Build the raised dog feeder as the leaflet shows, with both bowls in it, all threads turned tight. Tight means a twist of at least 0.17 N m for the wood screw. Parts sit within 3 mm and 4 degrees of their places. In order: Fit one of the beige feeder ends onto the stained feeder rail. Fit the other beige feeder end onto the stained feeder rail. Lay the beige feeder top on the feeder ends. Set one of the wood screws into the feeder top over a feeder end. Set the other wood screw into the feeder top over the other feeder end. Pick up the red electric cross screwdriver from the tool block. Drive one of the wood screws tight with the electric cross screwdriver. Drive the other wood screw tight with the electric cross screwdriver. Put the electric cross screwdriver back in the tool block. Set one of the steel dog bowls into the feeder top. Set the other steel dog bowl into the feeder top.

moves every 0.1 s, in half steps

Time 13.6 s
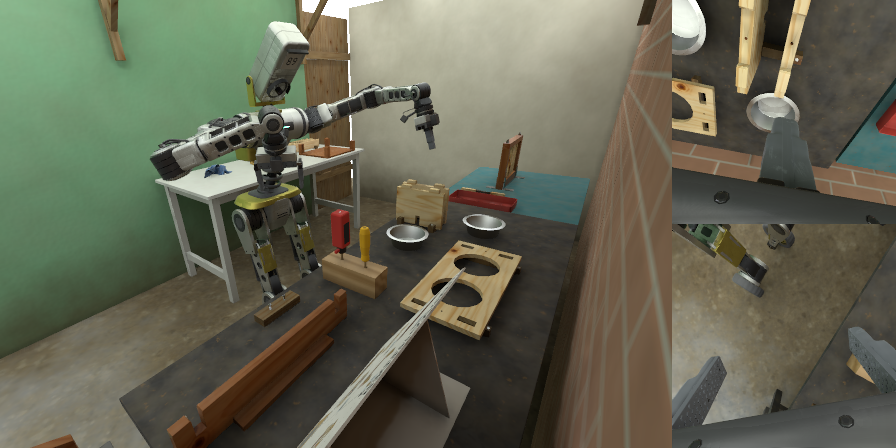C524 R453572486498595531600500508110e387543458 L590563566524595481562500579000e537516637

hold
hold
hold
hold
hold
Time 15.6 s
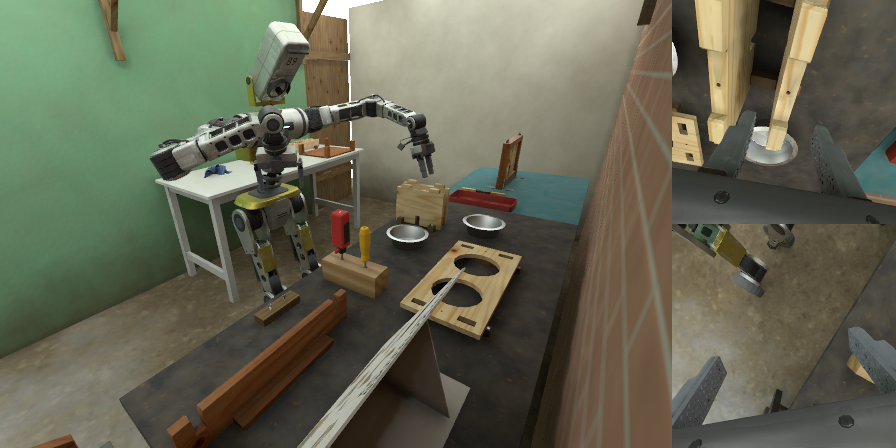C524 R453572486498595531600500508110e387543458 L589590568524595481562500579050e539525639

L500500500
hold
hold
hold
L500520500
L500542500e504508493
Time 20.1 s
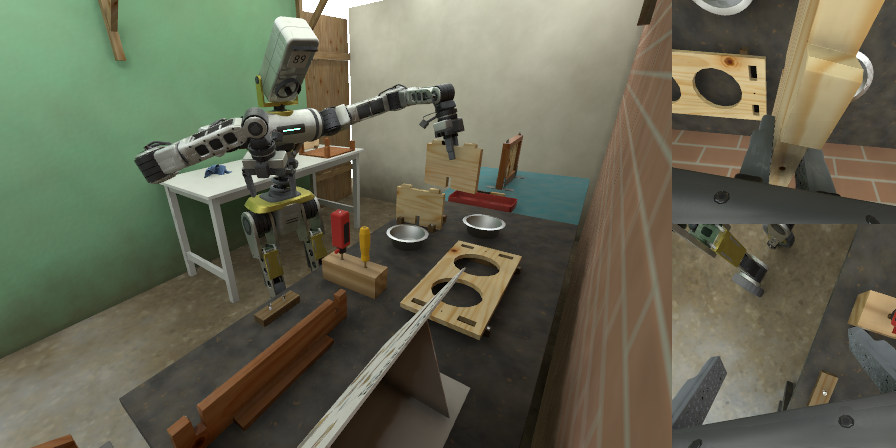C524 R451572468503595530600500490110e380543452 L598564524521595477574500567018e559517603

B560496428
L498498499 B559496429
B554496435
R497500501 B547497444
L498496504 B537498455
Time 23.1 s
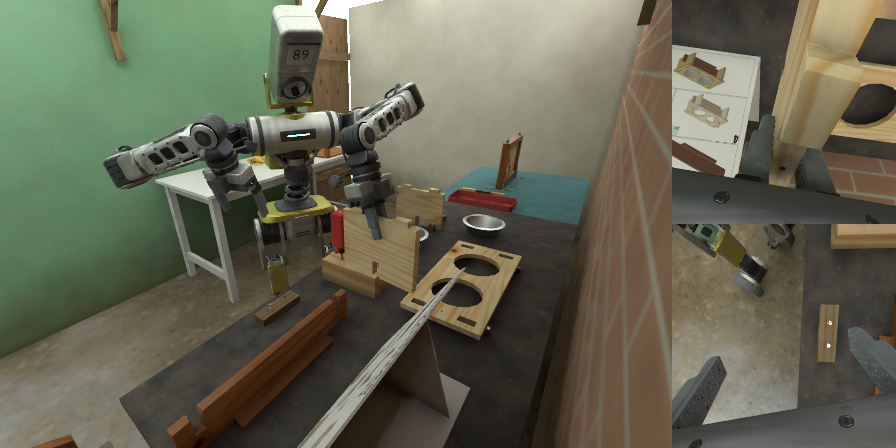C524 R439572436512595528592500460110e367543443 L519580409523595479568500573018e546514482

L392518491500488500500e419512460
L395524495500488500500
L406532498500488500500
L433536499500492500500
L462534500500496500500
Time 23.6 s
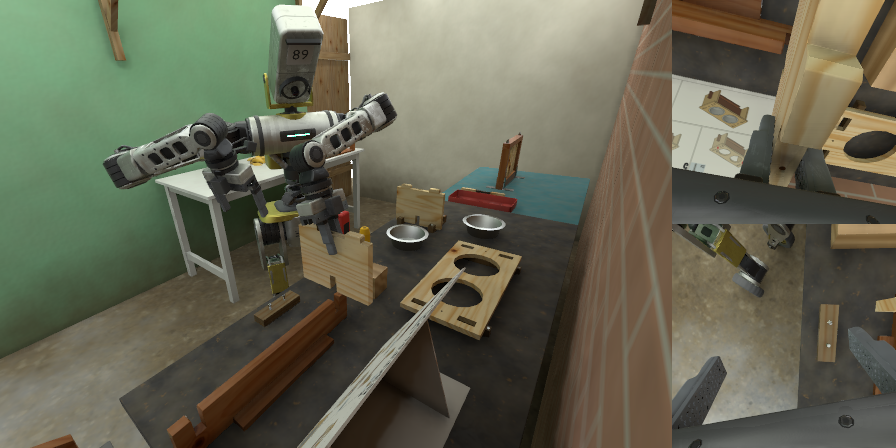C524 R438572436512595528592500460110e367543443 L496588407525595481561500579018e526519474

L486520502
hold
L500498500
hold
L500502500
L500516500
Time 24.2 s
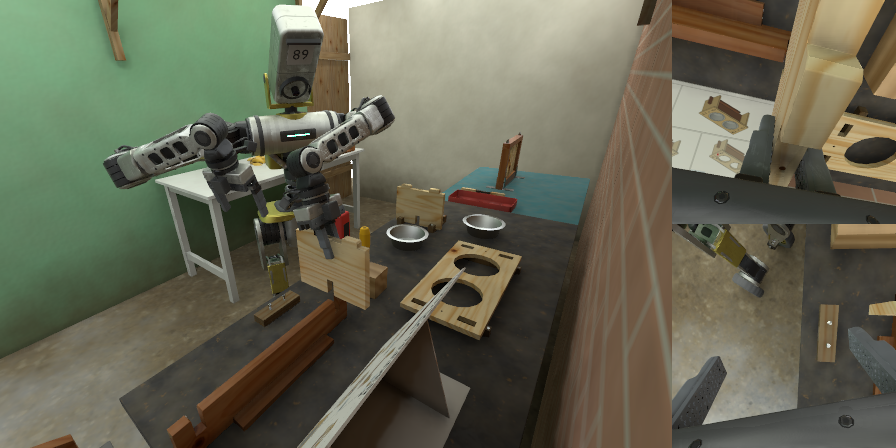C524 R438572436512595528592500460110e367543443 L495590408525595481561500579018e524521473

L501532498497498501500
L501550498
L502558501
L499550502
L500536500
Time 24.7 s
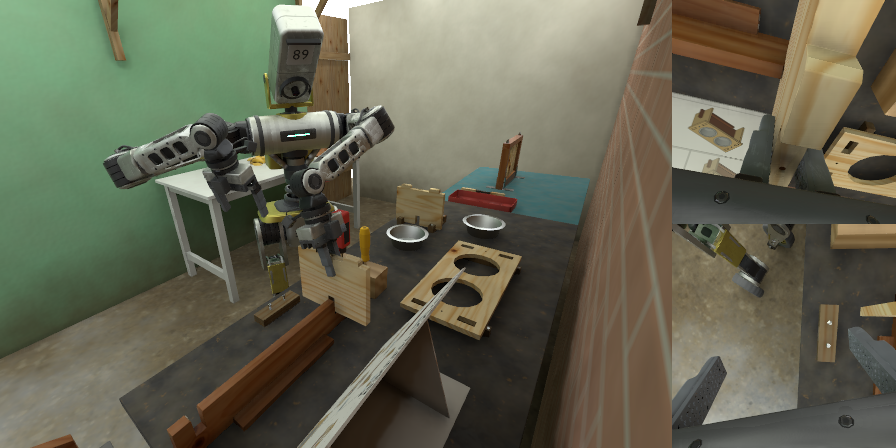C524 R439572436512595528592500460110e367543443 L495602407525595480560501580018e524527472

L500534500
L500538500
L498544499
L498538499
L498522499
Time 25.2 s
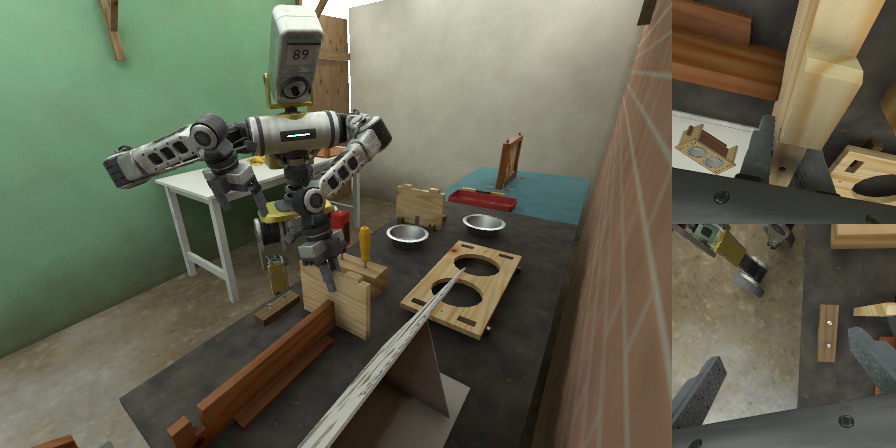C524 R439572436512595528592500460110e367543443 L495613407525595481560500580018e522534471

hold
L500502500
hold
L500504500500500500522
hold
hold
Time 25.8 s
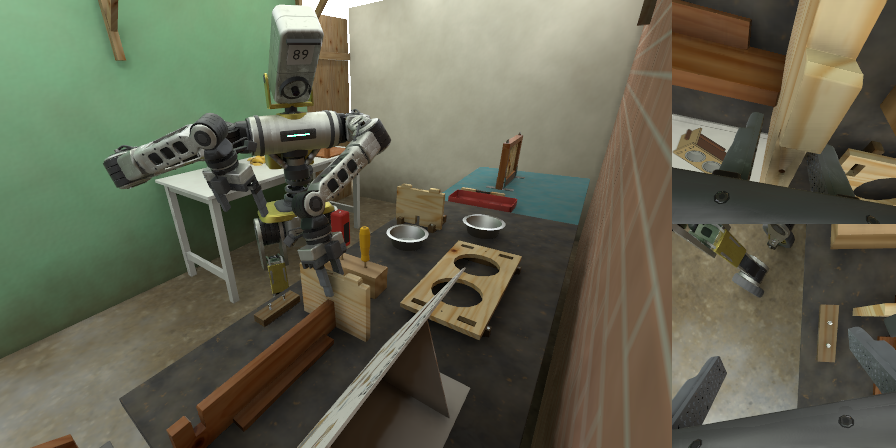C524 R438572436512595528592500460110e367543443 L495614407525595481560500580040e522535471

hold
L500496500
L500484500
L500468500
L500446500
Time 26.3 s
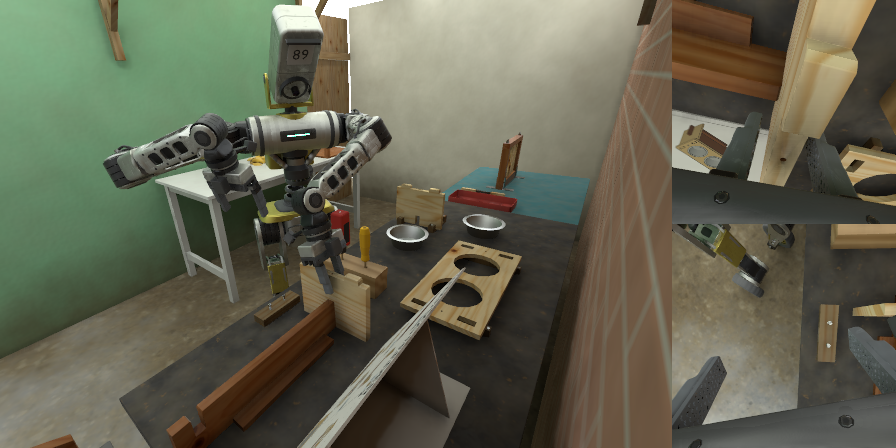C524 R438572436512595528592500460110e367543443 L495611407525595480560501580040e522533471

L500428500
L500420500
L502422501
L502438501
L500458500
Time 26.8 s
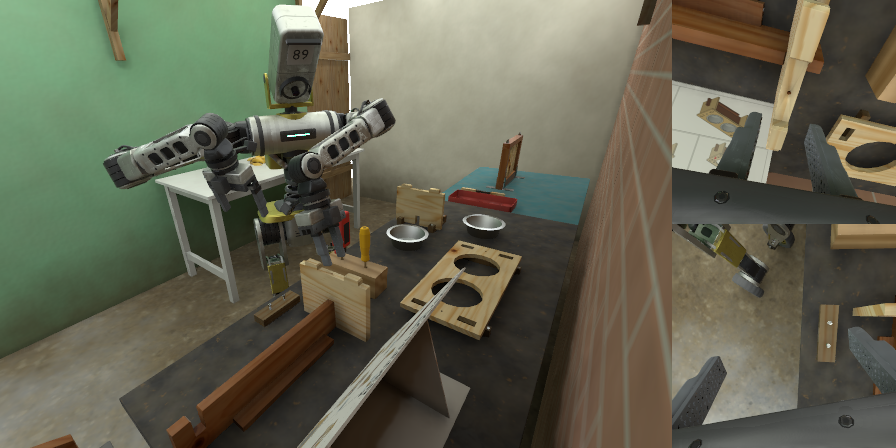C524 R438572436512595528592500460110e367543443 L495592407525595480560501580040e525522473

L500480500
L500494500
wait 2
B499500502
B499500507
B500500515
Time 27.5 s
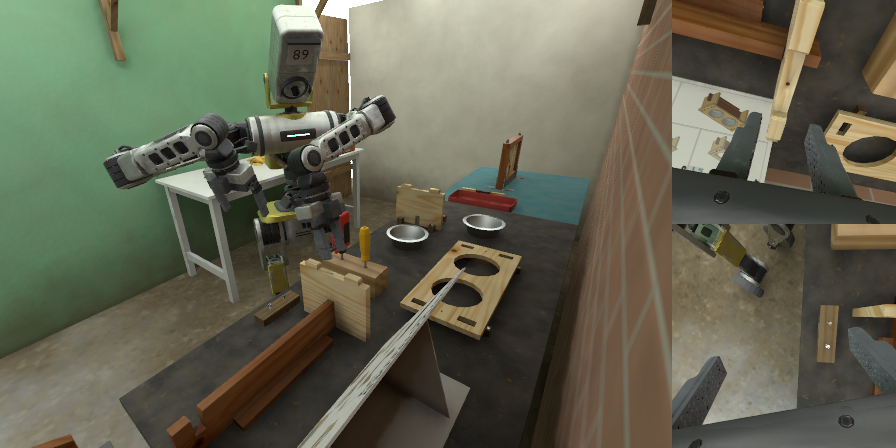C524 R439572436512595528592500461110e368543442 L496589408525595481560500580040e525520474

B500500523
L503502499 B499500531
R502500501 L502500501 B499500539
B499500546
B498500552
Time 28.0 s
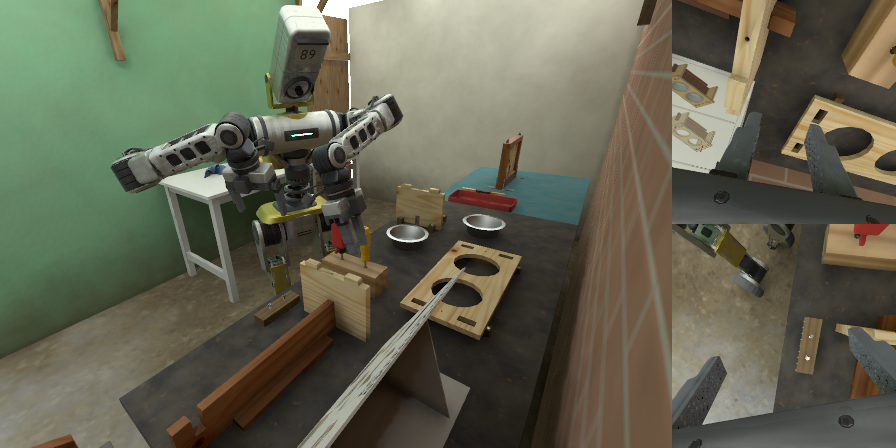C524 R452572436508595530596500473110e380543432 L511589414527595484549500587040e532520483

L502500501 B498500558
B498500564
B498500570
R503500499 L503500499 B498500574
B498500577
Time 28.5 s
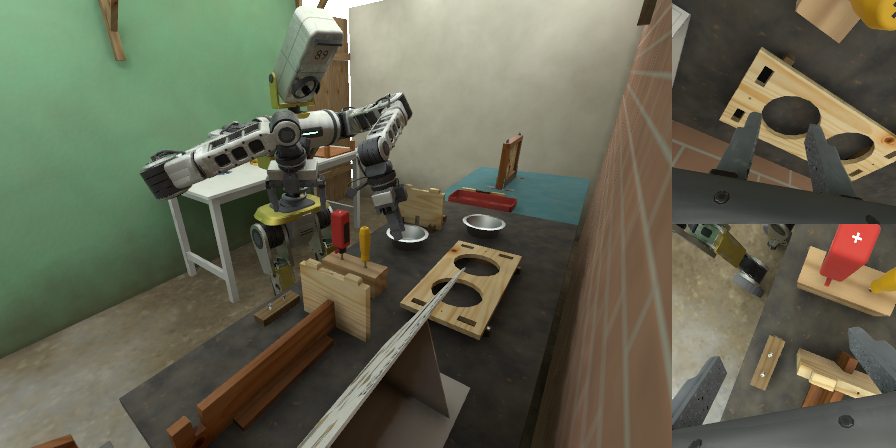C524 R476572438501595531600500497110e407543418 L539589433530595491527500596040e543520505

B498499580
B497499582
B497500583
B498500584
B498500584
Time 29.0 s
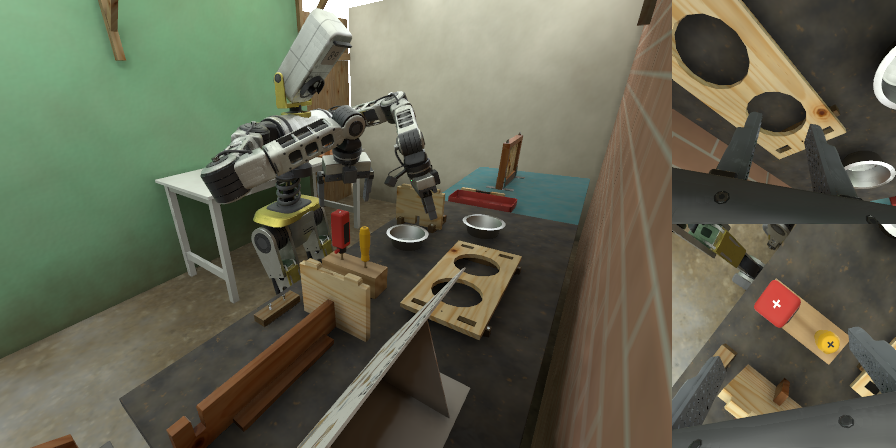C524 R504572450491595530596500528110e445543409 L566589464532595501496501600040e547520533

B498500583
B498500581
B498500579
B497500576
B498500572
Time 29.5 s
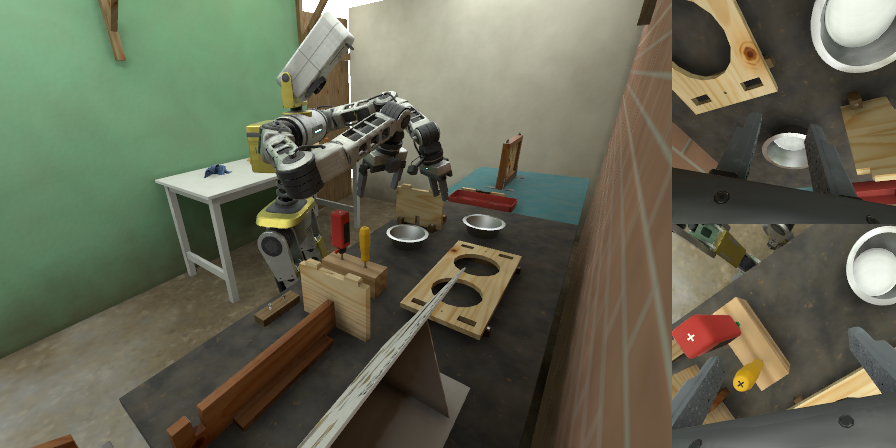C524 R527572469483595526584500555110e482543413 L582589501530595510467501594040e544520562

B498500567
B498500561
B498500555
R498500499 L498500499 B499500549
B499500542
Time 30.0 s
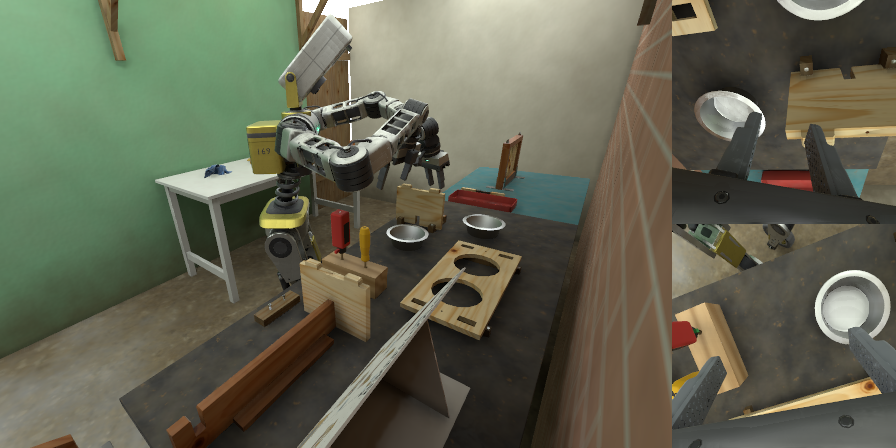C524 R539572488478595521569500572110e508543423 L586589530527595516447501585040e535520581

B499500535
L499500497 B499500528
B499500520
R499500497 B500500511
L501500498
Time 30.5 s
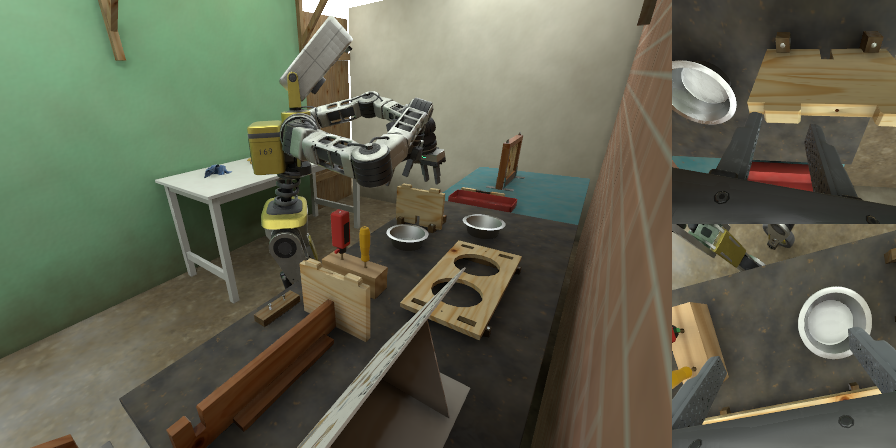C524 R543572496476595519563500578110e518543428 L586589542525595519439501579040e530520589

hold
hold
hold
L499494511499512502500
L497488523499528502503
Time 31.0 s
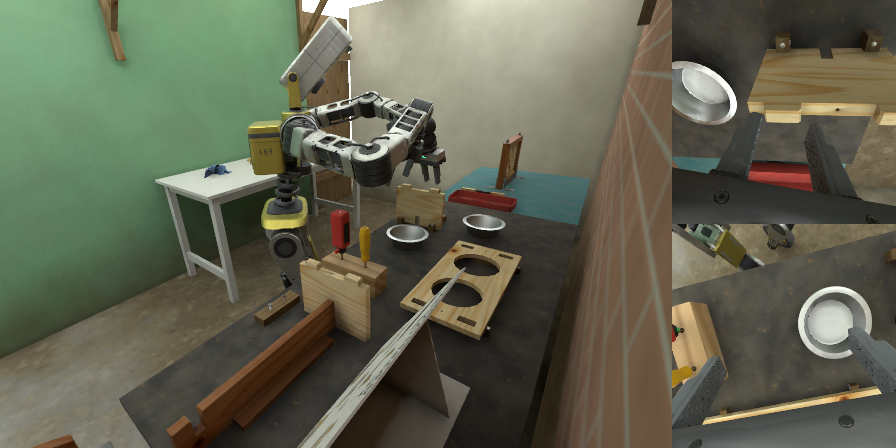C524 R543572495476595519562500578110e518543428 L586589543525595518442500581040e531520590

L496482538498546504500
R501500503 L491484547497560505503
R509506518 L489488555496570507500
R521512538500500500486 L488492557498572508505
R535520563 L490494558500572509500
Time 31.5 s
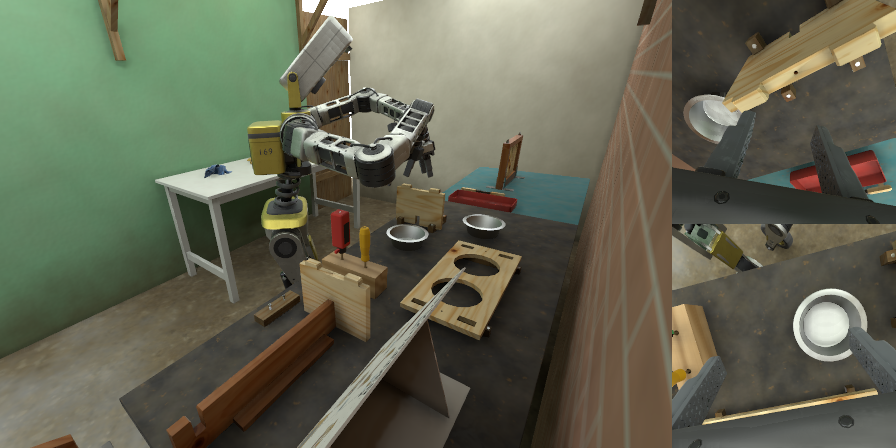C524 R544573498476595519562500578110e521544431 L584585554527596503486501599051e528517612

R545524582500500500481 L487494559503572508504
R551528592 L487494559503574508500
R554530596500500500484 L486494561503574508505
R554530596 L486494561503572506500
R553528598501500498486 L486492562504572505504
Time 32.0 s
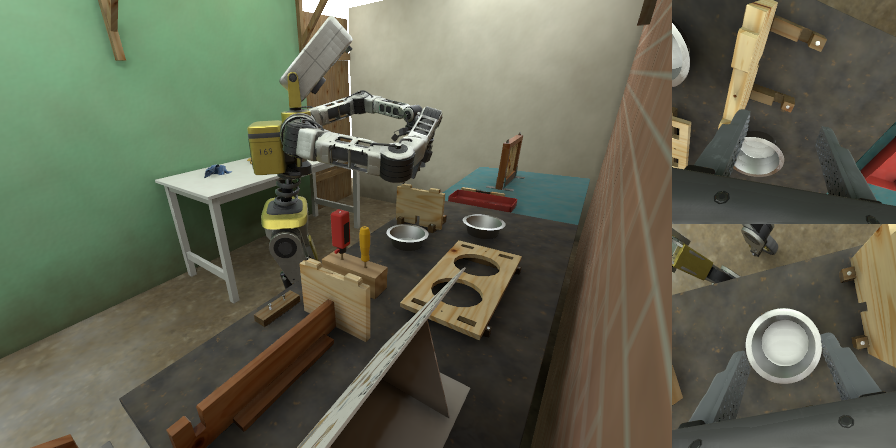C524 R558581523475595519562501578064e537548453 L580583572516598489556500583060e522521630

R553530598 L486492562506574505500
R556530597 L486494562506574505505
R555530594 L488494562507572504500
R550526589 L487492563507572504504e484498523
R539522572 L486492565508574502500
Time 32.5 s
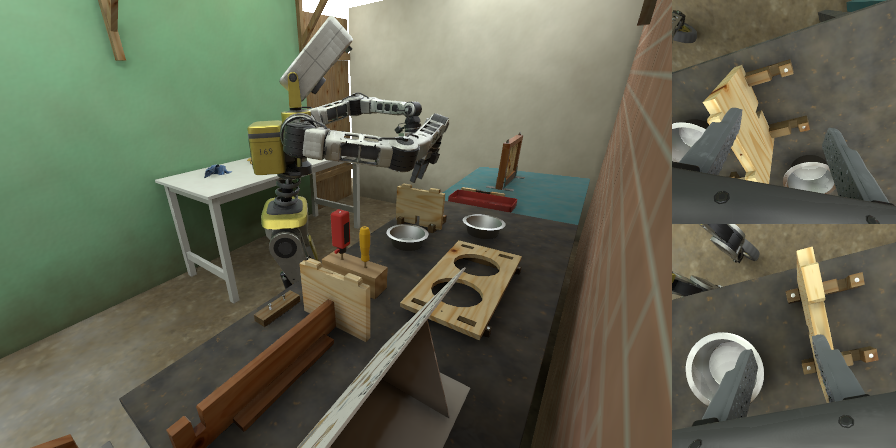C524 R571588547475595519562501578050e544548480 L577582587505599487593500537073e517523639

R529514549 L486492565508574502500
R517508524 L487494563509574500500
L489492564507572499500
L489492564508572497500
L489492564508572497503
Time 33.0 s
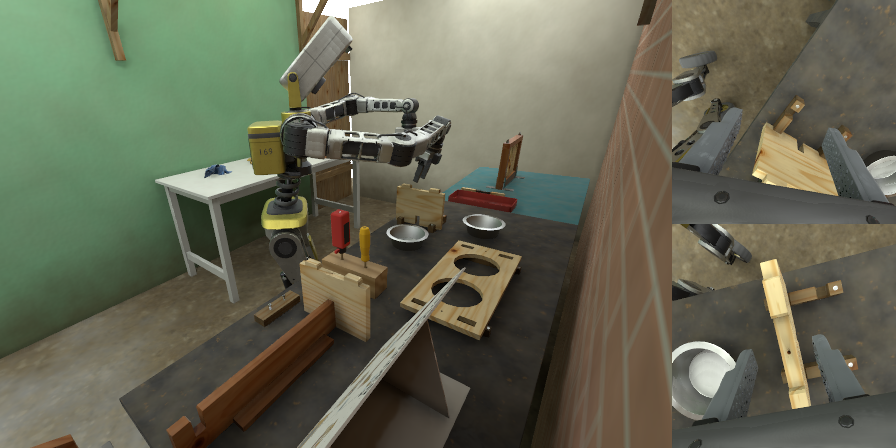C524 R576590556476595519562500578050e544547489 L573579606498600494593500464073e512524645

L490494562506572497500
L492494559506568497500
L493494548505554496500
L497496532504538497500
L498498517503520499500
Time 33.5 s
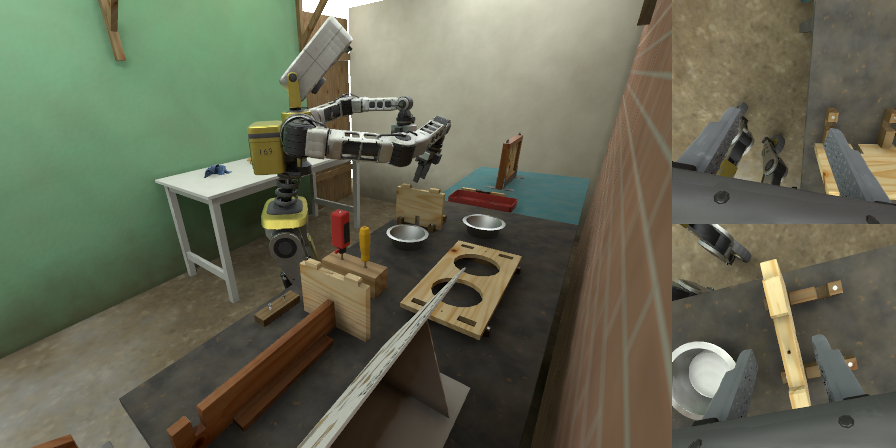C524 R576590556476595520562500578050e544547489 L571578620500600500562500421076e506524651

L500500504500506500500
Le501492498
hold
hold
R500520500
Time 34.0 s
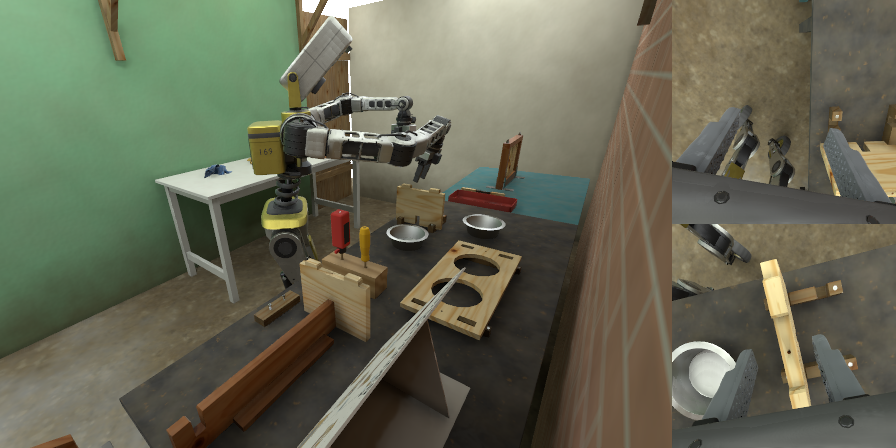C524 R576590555476595520562500578050e544547489 L571578620500600500559500420076e506523651

R499542502500498500500
R499568502
R499584502
R500576500
R500554500498500499500
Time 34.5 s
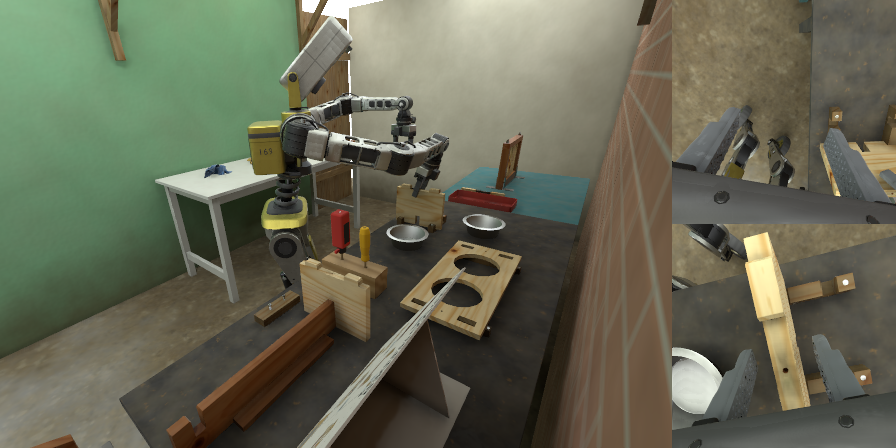C524 R576607556475595519561500579050e542555490 L571578620500600500560500420076e506523651

R500530500
R500514500
hold
R500500500
R500500500500500500460
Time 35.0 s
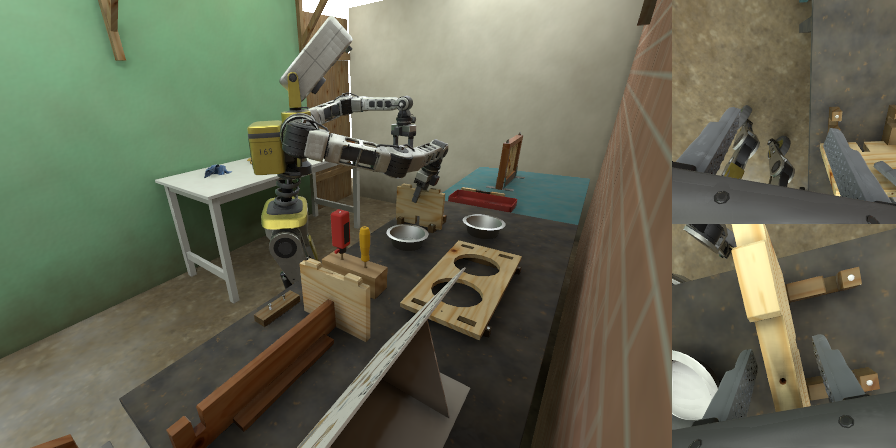C524 R576611556476595518561500579050e542556491 L571578620500600500560500420076e506523651

R500500500500500500460
R500500500500500500460
hold
hold
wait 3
R500482500
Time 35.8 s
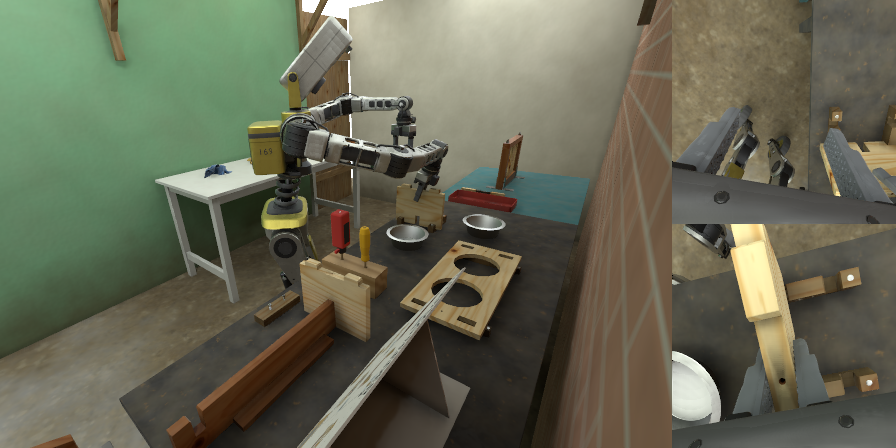C524 R576611556476595519561500579018e542556491 L571578620500600500560500420076e506523651

R500462500
R500434500
R500414500
R500400500
R500396500
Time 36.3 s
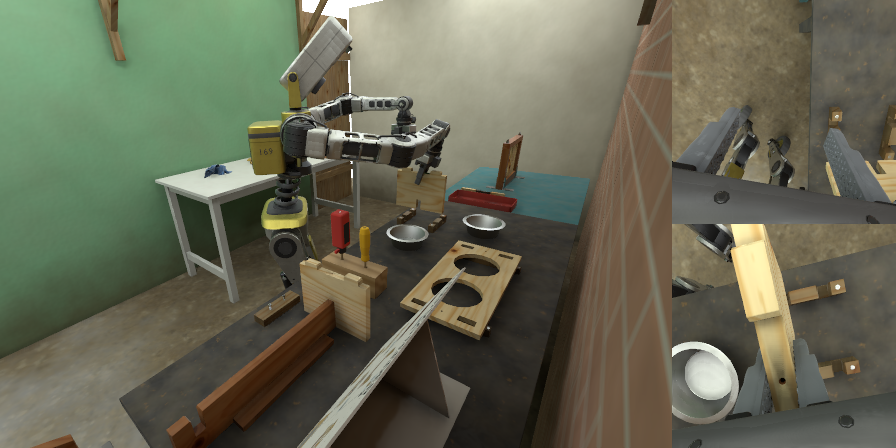C524 R576594556476595518561500579018e544548490 L571578620500600500560500420076e506523651

R500396500
R499396502
R500398500
R500398500
R499402502e494436515
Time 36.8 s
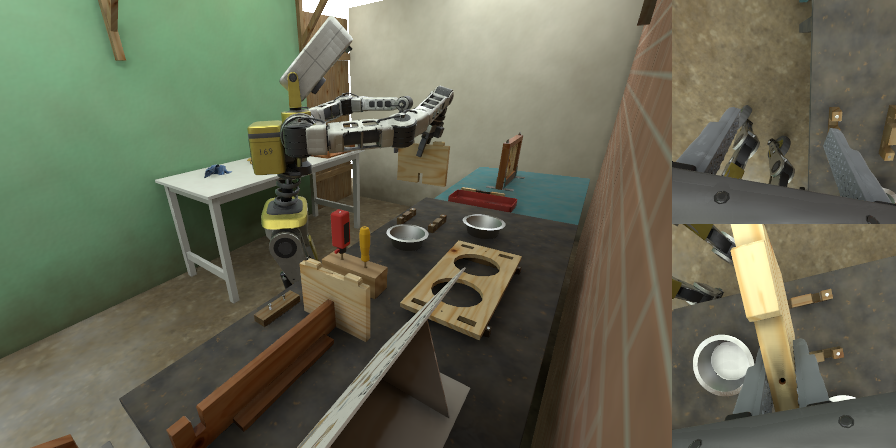C524 R576566556476595518561501579018e545534492 L571578620500600500560500420076e506523651

R499408502e492428516
R500428500e491438513
R500450500e492460511
R503476499e495482509
Re498494504
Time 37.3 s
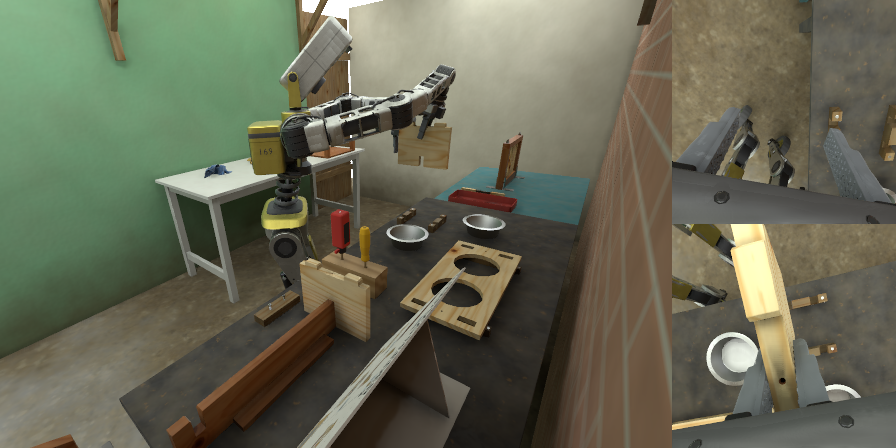C524 R576550556476595518561500579018e543521495 L571578620500600500560500420076e506523651

hold
hold
B499500499
B494500493
R498498499 B483500481
B470501466
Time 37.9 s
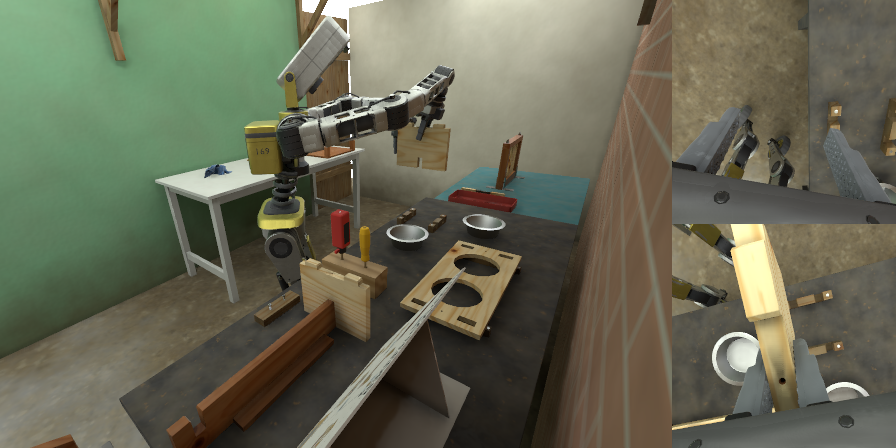C524 R572551551476595519564501577018e539521493 L570578616500600500557500418076e505523650

L496496495 B458502453
L497496496 B448503442
R499496497 B441503434
L498498499 B437504429
B435504427
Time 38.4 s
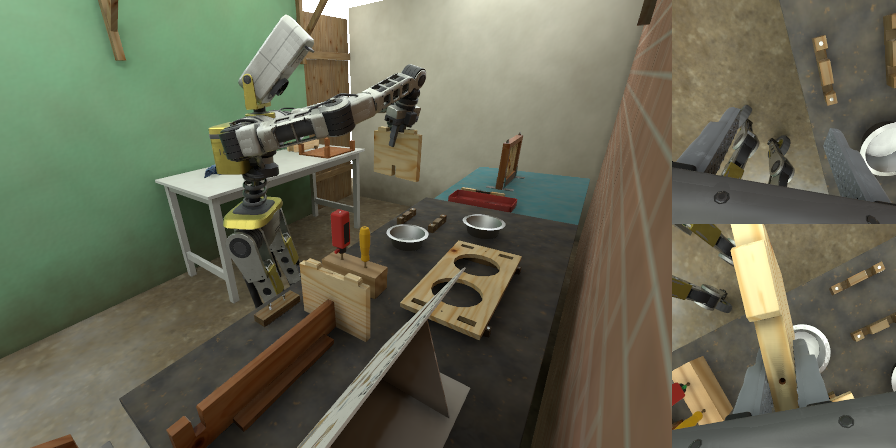C524 R542550522482595524580500560018e499521475 L554578585500600500536500407076e500523635

B436504428
B440504432
B446504438
B454503447
B464502459
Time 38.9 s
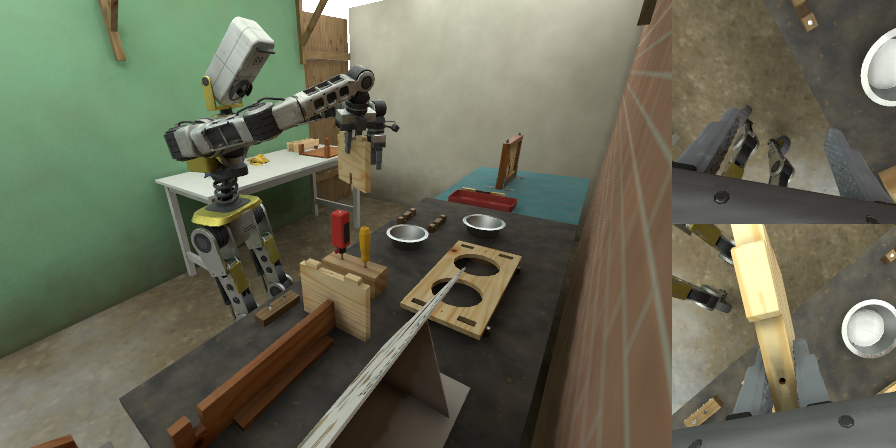C524 R506550502488595528592500540018e451521465 L532577561500600500514500401076e491523621

R502500501 B476501473
R504502502 L504502502 B488500486
R505502503 L503502504 B497500489
B501500478
R499498497 L501500498 B501500460
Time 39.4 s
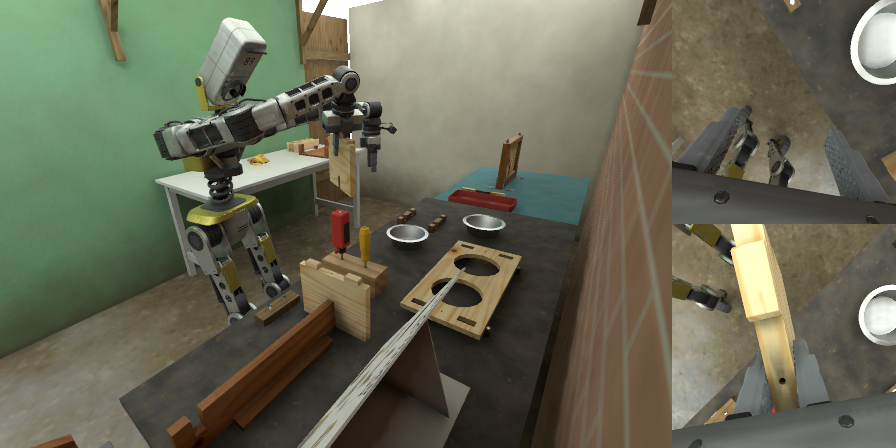C524 R499550498489595528594501534018e439521464 L529578555500600500507500400076e491523616

B500499449
B500499449
B500500461
B500500480
B503500491
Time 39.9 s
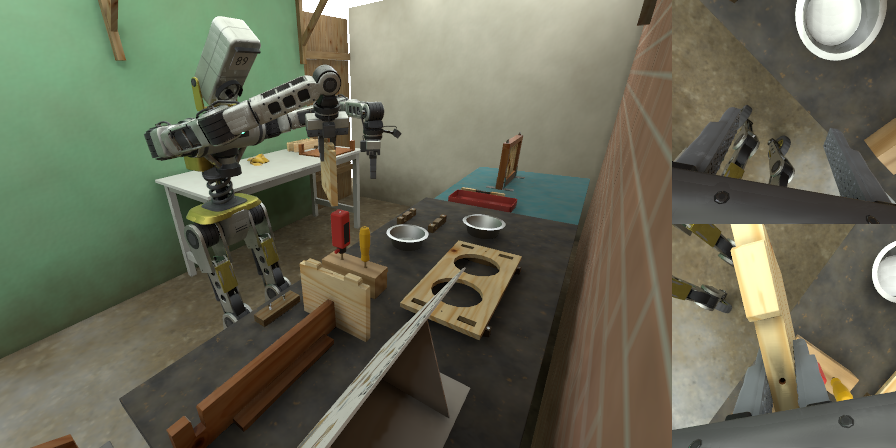C524 R490550480494595530598500519018e425521456 L528578532500600500492500400076e500523598

R501498503 L500500504 B511500486
L501502498 B521500471
R503502495502500501500 B531499457
R501502494 L501502494 B540498446
B547497437
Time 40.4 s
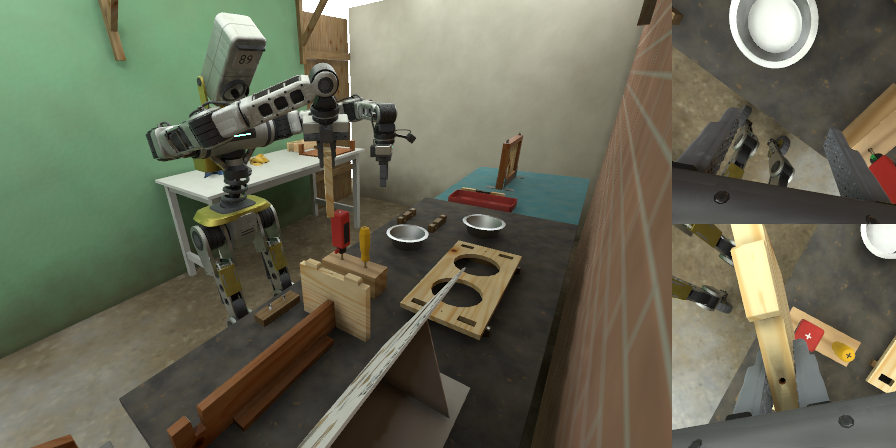C524 R491550457498595531600501505018e424521445 L536578503500600500478500402076e515523577

R499498497 L499500497 B551497430
B554496426
B556496424
B555496424
B552496427
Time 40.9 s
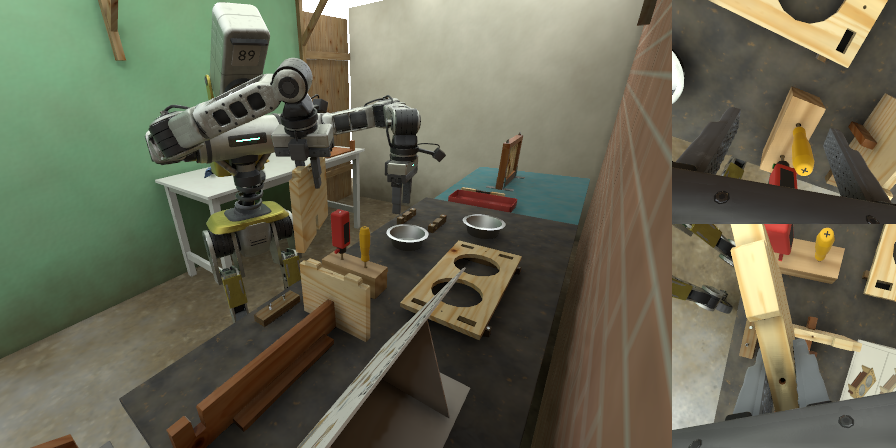C524 R483550411506595530597501477018e415521418 L539578443500600500452500412076e539523521

B548497434
B543498442
B535498451
R501498503 B527499463
B517500476
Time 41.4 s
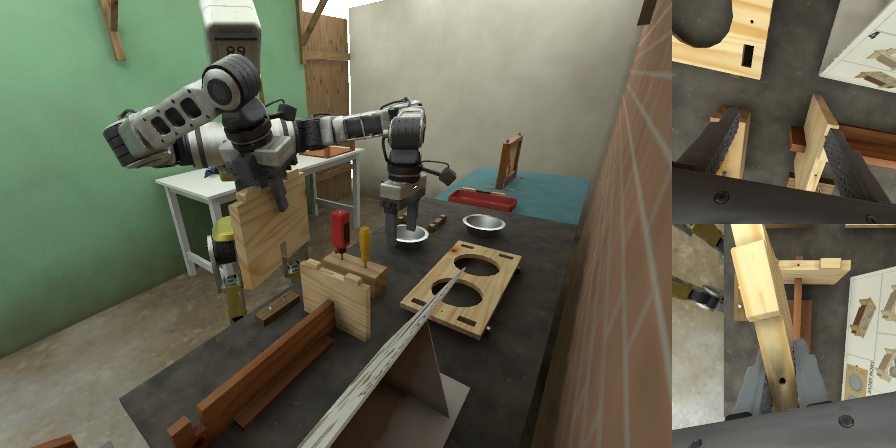C524 R470550383512595529592501460018e404521401 L532578403500600500437500423076e546523476

R502496505 L502498505 B507500490
L503498506
hold
R500498500
hold
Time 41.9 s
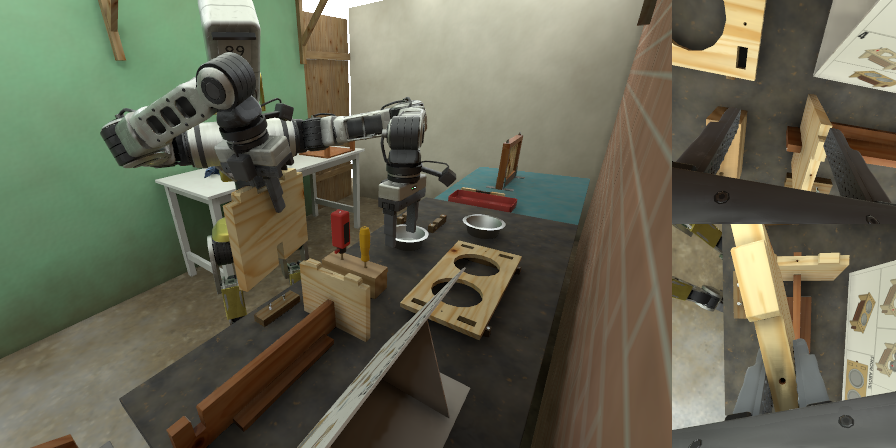C524 R470550382512595528591501459018e404521400 L531578402500600500436500423076e546523473

hold
hold
R496502495500506500500 L514510512
R491508486500514500500 L531524523
R485516476500526500500 L552542538
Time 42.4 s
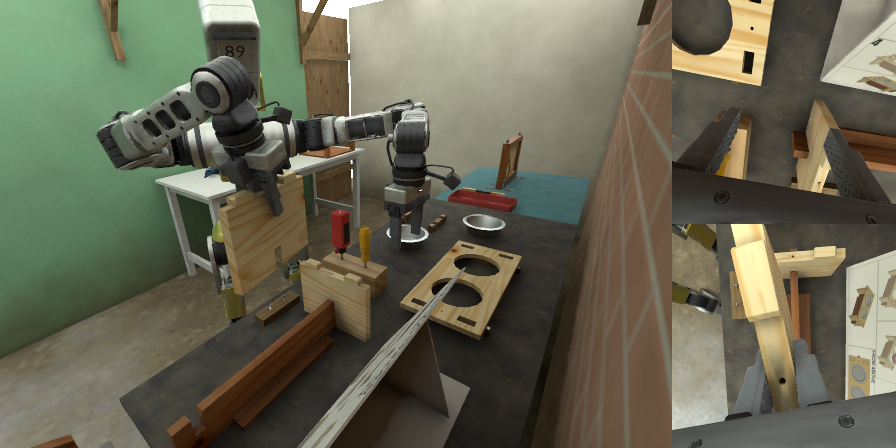C524 R469551381514595528589501455018e402521399 L535580405500600500436500423076e548524476

R482520470500532500500 L567552549
R479522467500536500500 L575560555500498500500
R479522467500538500500 L577560556
R477522466500538500500 L579560557
R477524466500538500500 L580560558
